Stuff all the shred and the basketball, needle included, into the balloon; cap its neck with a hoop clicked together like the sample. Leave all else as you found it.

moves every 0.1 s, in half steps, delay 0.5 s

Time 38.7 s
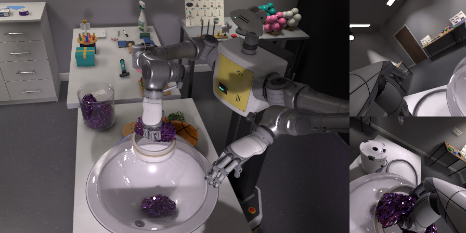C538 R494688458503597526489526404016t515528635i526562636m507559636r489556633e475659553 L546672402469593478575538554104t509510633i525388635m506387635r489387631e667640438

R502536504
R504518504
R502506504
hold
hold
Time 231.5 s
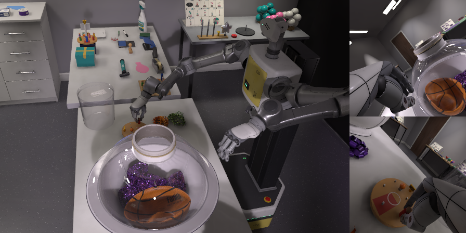C538 R463790607498600495424495435002t516536633i518562635m507548568r489547560e537744696 L557699451465591477576542549008t517462634i525438636m507437635r488436631e683649480

R502510502t508533485i506468483
R502516502t509533485i507468483
R502522502t509533484
R502526502t509533484
R500530502t509533485
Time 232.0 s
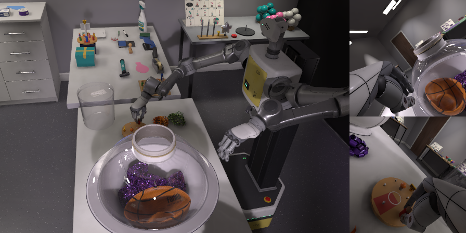C538 R463791607498600495424495435002t516537633i517562635m507548568r489547560e537745696 L557699451465591477576542549008t517462634i525438636m507437635r488436631e683649480

R500530502t504533485i507467482
R502530502t504533486
Rt504533486
Rt504533485
Rt504533485
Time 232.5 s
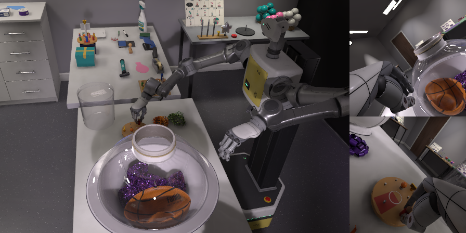C538 R463792607497600494425494435002t516536633i517561635m507548568r489547560e537746696 L558699451465591477576542549008t517462634i525438636m507437635r488436631e682649479

R502522504t504533485
R502508504t504534485
R502498502t504533486
R502492502t504534485
R504490502t504534485
Rt504534485
Rt504533485
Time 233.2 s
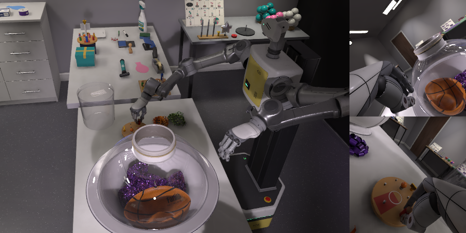C538 R463792607498600495425495435002t516536633i517561635m507548568r489547560e537745696 L558699451465591477576542549008t517462634i525438636m507437635r488436631e682649479

Rt504533485
Rt504533485
R500500502t501518494i503483493
R500504502t500501500i500499500
R502504502t500499500i500501500
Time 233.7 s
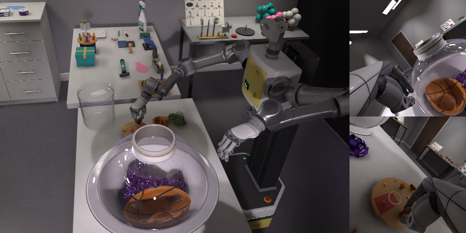C538 R463790607498600495424495435002t516536633i517561635m507548568r489547560e537745696 L557699451465591477576542549008t517462634i525438636m507437635r488436631e683649480

hold
Rt500500499i500500499
Rt500499500i500500499
Rt499496500i499505500m500500501r500500501
Rt499492500i499510500m500501504r500498505
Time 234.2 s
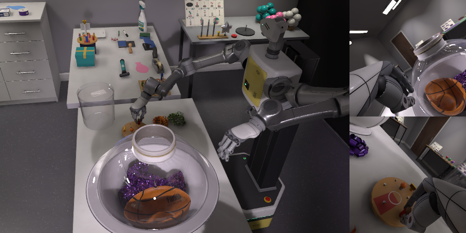C538 R463791607498600495425495435005t516534634i517563635m507548568r489547560e537745696 L557699451465591477576542549008t517462634i525438636m507437635r488436631e683649480

Rt499494501m500498507r500497507
Rt500498501m500499504r500497507
Ri500501501m500497505r500499506
R502474504m500499504r500500504
R501432506m500499504
R500404520500504500500r500500501e484450525
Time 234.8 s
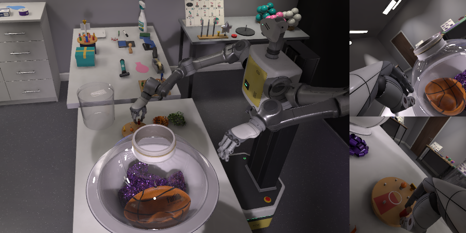C538 R463791607498600495424495435016t515527633i516572635m507548572r489545565e537745696 L557699451465591477576542549008t517462634i525438636m507437635r488436631e683649480

R500404544500510500500m500501502
R500428570500514500500
R498458592500518500500m500501502
R497482608500522498500
R496494612500524498500
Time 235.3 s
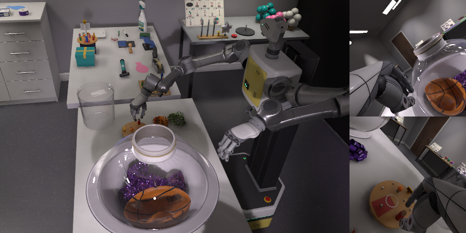C538 R463780609498600495424495435015t515528634i516573636m507546578r489543571e535740699 L557699451465591477576542549008t517462634i525438636m507437635r488436631e683649480

R497498610502524500500
R497500610502522500500
R497498610502522500500e537480559
R499498610502524498500
R499498610502524498500
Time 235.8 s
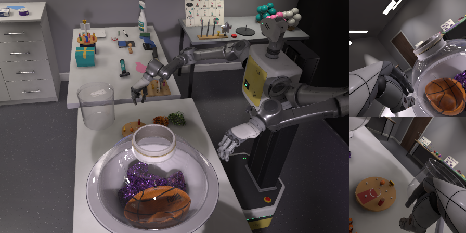C538 R462770632497600495414495450016t515528634i517573636m507547580r489543571e541734715 L557699451465591477576542549008t517462634i525438636m507437635r488436631e683649480

R499500610502522500500
R497498608502522500500
R497498608502524500500
R499498610502524500500
R499500610502524500500
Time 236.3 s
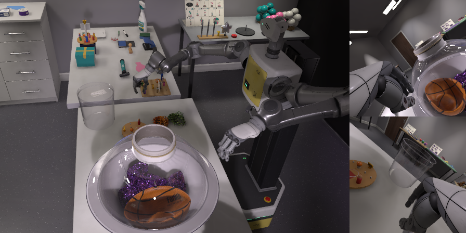C538 R461770661497600497405496469016t515528634i517573636m507547580r489543571e551730731 L557699451465591477576542549008t517462634i525438636m507437635r488436631e683649479

R499498608502522500500
R499500608502522500500e530474529
R498510596502520500500
R498530570500516500500
R500540542500510500500
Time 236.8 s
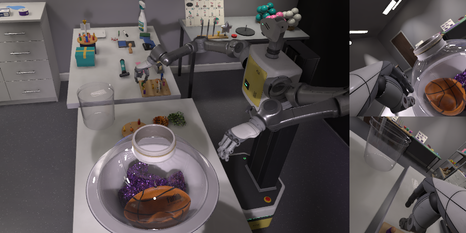C538 R460769690496600499401496489016t515528634i517573636m507547580r489543571e562725742 L557699451465591477576542549008t517462634i525438636m507437635r488436631e683649479

R501534516
R502520502
hold
hold
hold
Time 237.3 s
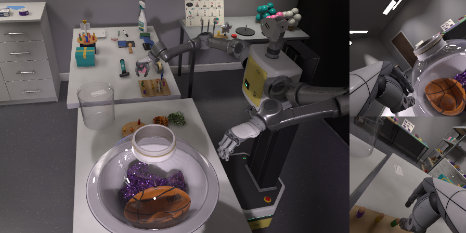C538 R460775711496600500400496505016t515528634i517573636m507547580r489543571e568723747 L557699451465591477576542549008t517462634i525438636m507437635r488436631e683649479

hold
hold
R502498498
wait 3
R502522500
R502542498
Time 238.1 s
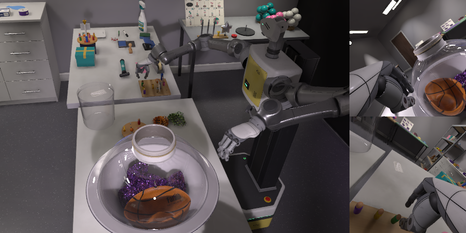C538 R460777711496600500400496505016t515528634i517573636m507547580r489543571e568724746 L557699451465591477576542549008t517462634i525438636m507437635r488436631e683649479

R502550498
R502542500
R504530502
R504516500
R502506500
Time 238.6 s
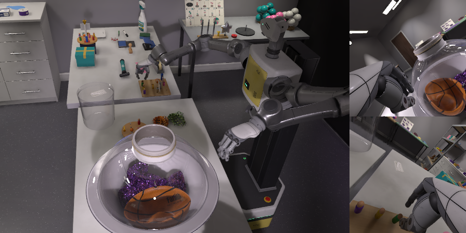C538 R460782711496600500400496505016t515528634i517573636m507547580r489543571e568727746 L557699451465591477576542549008t517462634i525438636m507437635r488436631e683649479

hold
hold
hold
Rt501504500i500495500
Rt501505500i500493500
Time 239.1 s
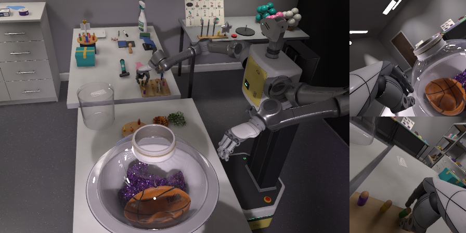C538 R460789711496600500400496505016t515528634i517573636m507547580r489543571e569731744 L557699451465591477576542549008t517462634i525438636m507437635r488436631e683649479

Rt501505500i500493500
Rt501505500i501493500
Rt501504500i501493500
Rt501504500i501493500
Rt500504499i500494498
Rt501514495i502485494m500500498r500500498
Rt502523491i504477489m500500496r500500497
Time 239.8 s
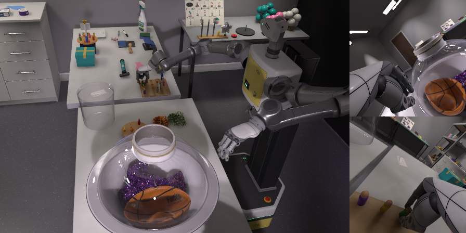C538 R460789711496600500400496505007t516533634i517566636m507547580r489543571e569731744 L557699451465591477576542549008t517462634i525438636m507437635r488436631e683649479

Rt503527490i505475489r500500497
Rt503526490m500500497r500500497
Rt503526490m500500497r500500497
Rt503526490m500500497r500500497
Rt503525491i505475489m500500497r500501497
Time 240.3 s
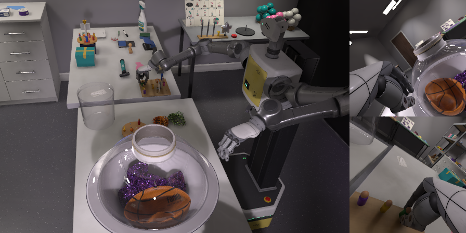C538 R460789711496600500400496505003t516535634i517561636m507547579r489543570e569731744 L557699451465591477576542549008t517462634i525438636m507437635r488436631e683649479

Rt503525490m500500497r500501497
R502488500t503525490m500500497r500501497
R502472500t503526490m500500497r500501497
R500444496t503525491m500500497
R501414492t503525491m500501497r500501499
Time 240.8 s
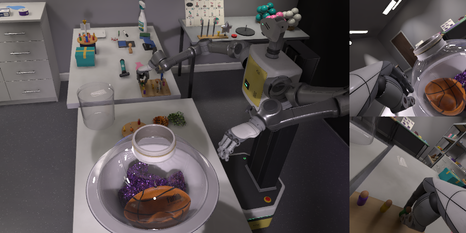C538 R460789711496600500400496505002t516536634i517561636m507547574r489543565e569731744 L557699451465591477576542549008t517462634i525438636m507437635r488436631e683649479

R505410468500494500500t503525490r500502499
R508432434500488500500t503525490
R508462404500484498500t503525490e467494481
R507484392500482498500t503525490
R508494388500480500500t503525491
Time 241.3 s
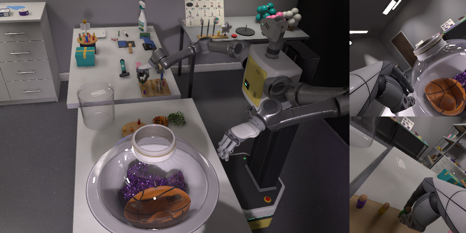C538 R460782710496600500400496505002t516536634i517561636m507547569r489545561e568726746 L557699451465591477576542549008t517462634i525438636m507437635r488436631e683649479

R510498386500480500500t503525491
R512498389500480500500t503525490
R510498388498480500500t503525490
R510498388498480500500t503525490
R510500386500480500500t503525490
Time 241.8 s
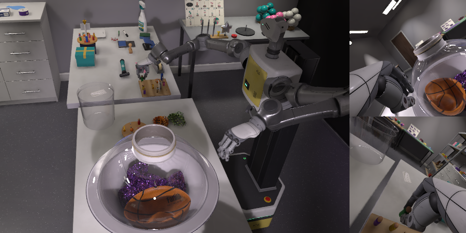C538 R461769690496600500400496493003t516536634i517561636m507548568r489547560e561725741 L557699451465591477576542549008t517462634i525438636m507437635r488436631e683649479

R508498388500480500500t503525490
R510498388498480500500t502525490e457512440
R509498390498480500500t502525490
R509498390498480500500t502525490
R509498390498480500500t502525490
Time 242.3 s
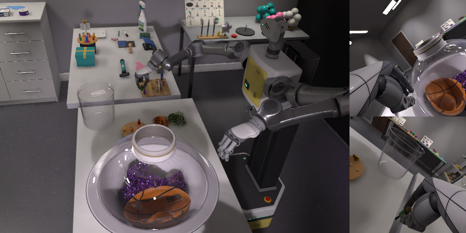C538 R463769660496600499403496475003t516536634i517561636m507548568r489547560e550732729 L557699451465591477576542549008t517462634i525438636m507437635r488436631e683649480

R510498388500480500500t502525490
R510498388500480502500t502525490
R510498388498480502500t502525490
R509498390498480500500t502525490
R509500392498480500500t502525490
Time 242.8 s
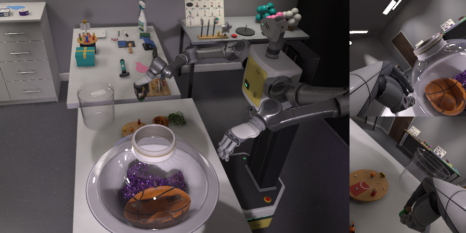C538 R465769630497600498409496458002t516536634i517562636m507548568r489547560e539735712 L557699451465591477576542549008t517462634i525438636m507437635r488436631e683649479

R509514398500482502500t502525490e479500422
R508536410500484502500t502525490i505474488
R506554434498488502500t502525490
R505568464t502525490
R503564490498498500500t502525491
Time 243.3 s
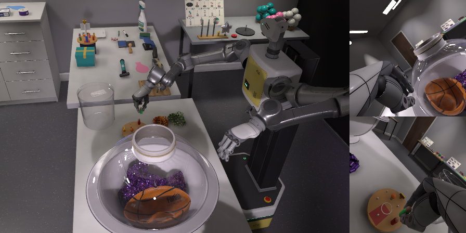C538 R466770600497600498418497442002t516536634i517562636m507548568r489547560e531737690 L557699451465591477576542549008t517462634i525438636m507437635r488436631e683649480

R502546502t502525491
R502524502t502525490
Rt502525490
Rt502525490
R500498504500500502500t502525490
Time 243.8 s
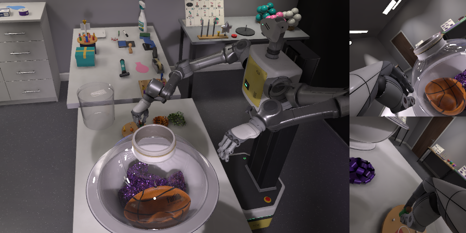C538 R468782582497600498425497434002t516536634i517561636m507548568r489547560e531742678 L557699451465591477576542549008t517462634i525438636m507437635r488436631e683649480

Rt502525490
Rt502525490
R502500504498500500500t502525490
R501504506494500499500t502525491
R499508508492500499500t502525491
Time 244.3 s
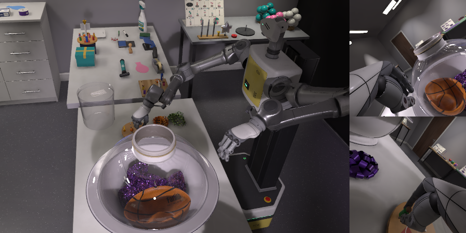C538 R468787582497600497425496434003t516536634i517561636m507548568r489547560e532744677 L557699451465591477576542549008t517462634i525438636m507437635r488436631e683649480

R500508504t502525490
R502510502t502525490
R504510500t502525490
R502508502t502525490
Rt502525490
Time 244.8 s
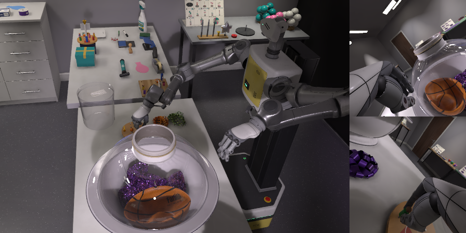C538 R467788583497600495425495434003t516536634i517561636m507548568r489547560e533745679 L557699451465591477576542549008t517462634i525438636m507437635r488436631e683649480

Rt502525490
Rt502525491
Rt502525491
Rt502525490
Rt502525490
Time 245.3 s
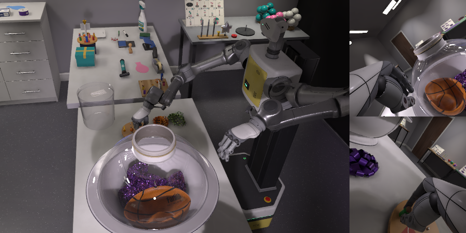C538 R467791583497600494425494434003t516536634i517561636m507548568r489547560e533746679 L557699451465591477576542549008t517462634i525438636m507437635r488436631e683649480

R502498504t502525490
Rt502525490
Rt502525490
Rt502525491
R500498502t502525491
Rt503529488i506470485
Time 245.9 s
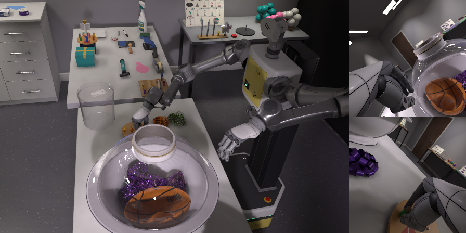C538 R467791583497600494425494434003t516536634i517561636m507548568r489547560e533746679 L557699451465591477576542549008t517462634i525438636m507437635r488436631e683649480

R502506502t504534485i507466482
R502514502t504535484i507465481
R502518502t503535484
R502522502t503535484
R502526502t503534485
R502530504t504534484
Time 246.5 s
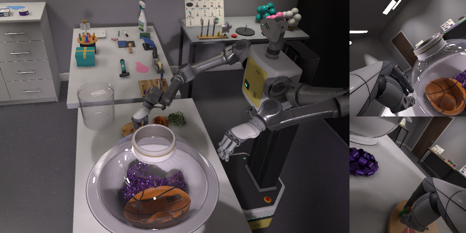C538 R467791583497600494425494434002t516536634i517561636m507548568r489547560e533747679 L557699451465591477576542549008t517462634i525438636m507437635r488436631e683649480

Rt504534484
Rt504534484
Rt504534485
Rt504534485
Rt504534485
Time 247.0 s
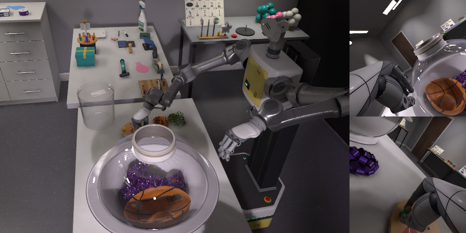C538 R467792583497600493425493434002t516536634i517561636m507548568r489547560e534747678 L558699451465591477576542549008t517462634i525438636m507437635r488436631e682649479

R502518504t504534485
R502504504t504534485
R502496502t504534485
R502490502t504534485
Rt504535484
R504490502t504531487i506470484
R504494502t502523492i504477490m500501499r500500499
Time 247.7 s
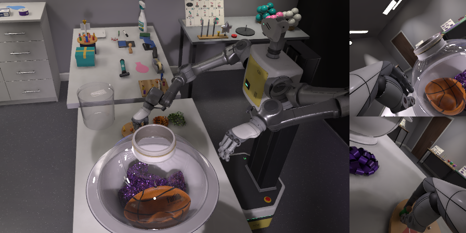C538 R467792583497600493425493434002t516536633i517561636m507548568r489547560e534747678 L557699451465591477576542549008t517462634i525438636m507437635r488436631e682649479

Rt502516495i503483493
Rt501515495i502485494
R500500502t501507498i501493498r500500501
R502504502t500501500i499500500m500499501r500500501
R502504502t500500499i500501500
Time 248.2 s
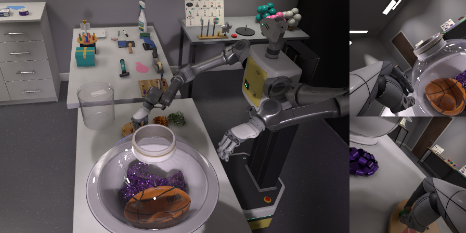C538 R467790583497600494425494434002t516536634i517561636m507548568r489547560e533747679 L557699451465591477576542549008t517462634i525438636m507437635r488436631e683649480

Rt500500499
Rt500500499i500500499
Rt500499500i500501500
Rt499495500i499506499m500500502r500499502
Rt498491500i499512499m500499505r500498505
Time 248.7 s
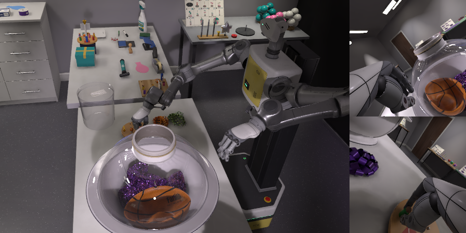C538 R467791583497600494425494434005t516534634i517563636m507549567r489547560e534747679 L557699451465591477576542549008t517462634i525438636m507437635r488436631e683649480

Rt499494501i499509500m500499504r500499506
Rt500498501m500499507r500499506
Rt500502501m500500505r500499505
R502466504t500502500i500499500r500498504e490480505
R501424506m499500502r500499503e479460512
R500400524500504500500m499500502r500499502
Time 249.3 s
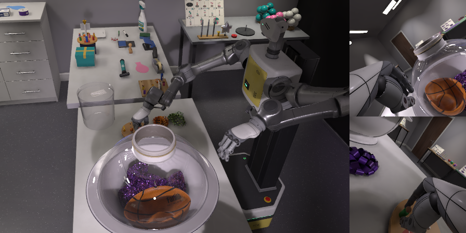C538 R467791583497600494425494434016t515527634i516571635m507548571r489545563e534747679 L557699451465591477576542549008t517462634i525438636m507437635r488436631e683649480

R500408548500506500500m500500502
R497432576500510500500m500500502
R498462598500512498500m500500502
R497484608500514498500
R496494612502514498500
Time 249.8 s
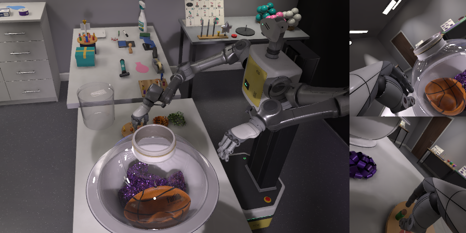C538 R467782584497600494425494434016t515528634i516574636m507547577r489544570e531741682 L557699451465591477576542549008t517462634i525438636m507437635r488436631e683649480

R496500612502514498500
R497500610502514498500e530482577
R494500612502514498500e533480577
R494498612502514500500
R497500610500514500500
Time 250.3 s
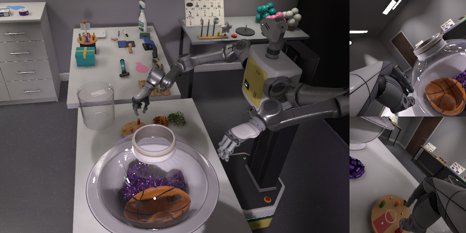C538 R466769606496600494419493442016t515528634i516574636m507547580r489543571e534737701 L557699451465591477576542549008t517462634i525438636m507437635r488436631e683649480

R496498612500514498500
R496498612502514498500
R497498610502514500500
R495498610502514500500
R497500610502514498500
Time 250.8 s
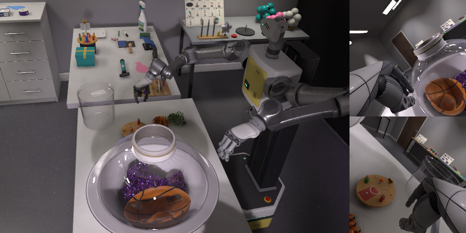C538 R465769635496600496412494453016t515528634i516574636m507547580r489543571e544733721 L557699451465591477576542549008t517462634i525438636m507437635r488436631e683649480

R497500610502514500500
R497500610502514500500
R497498608502514500500e537466539
R497498608502514500500
R496512592500512500500
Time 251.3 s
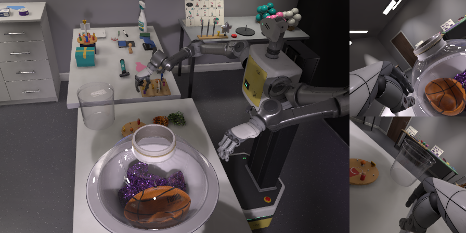C538 R464769664496600497407495464016t515528634i516574636m507547580r489543571e555727736 L557699451465591477576542549008t517462634i525438636m507437635r488436631e683649479

R498534566500508500500
R499540538
R501532514502502500500
R502518502
hold
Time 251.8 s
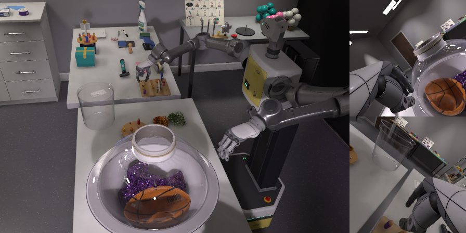C538 R463769692496600499403496476016t515528634i516574636m507547580r489543571e566720746 L557699451465591477576542549008t517462634i525438636m507437635r488436631e683649479

hold
hold
hold
R502498498
hold
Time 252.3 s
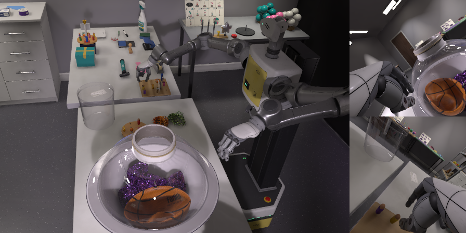C538 R462777699496600499402496479016t515528634i516574636m507547580r489543571e567722746 L557699451465591477576542549008t517462634i525438636m507437635r488436631e683649479

R502498498
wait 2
R502520498
R502542498
R502552498
R502544500
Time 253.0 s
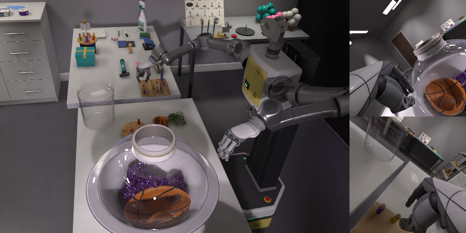C538 R462777699496600499402496479016t515528634i516574636m507547580r489543571e567722746 L557699451465591477576542549008t517462634i525438636m507437635r488436631e683649479

R502530500
R502518500
R502508500
hold
hold
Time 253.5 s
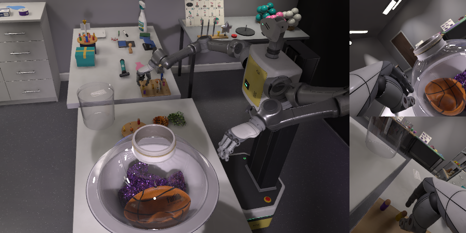C538 R462787699496600499402496479016t515528634i516574636m507547580r489543571e567728745 L557699451465591477576542549008t517462634i525438636m507437635r488436631e683649479

Rt500502500i500498500
Rt501505500i500495500
Ri500495500
Rt501504500i501494500
Rt501504500i501494500
Rt501504500i501494500
Rt500499500i500494500
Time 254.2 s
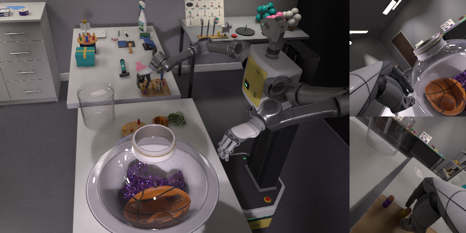C538 R462789698496600499402496479013t515530634i516572636m507547580r489543571e568730744 L557699451465591477576542549008t517462634i525438636m507437635r488436631e683649479

Ri500494500
Rt500502499i500498499
Rt501514496i501491496m500500499r500500499
Rt503522493i503485493m500500496r500500497
Rt502521493i503483493
